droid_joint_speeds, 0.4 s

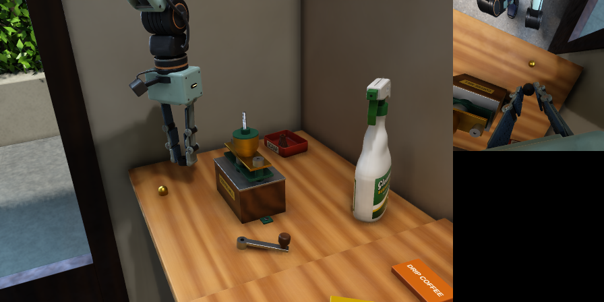R joints -13 32 14 107 -11 41 2, 462 194 76, 0 0 -100, -52 85 0, 28. Torso joints 241. Base. Camera 195 -597 466, 38 82 -43, 89 -45 -7

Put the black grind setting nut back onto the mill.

[0.62, -0.13, 0.58, -0.16, -0.22, 0.43, -2.15, 0.87, 0.000, 0.000, 0.000, 0.000]
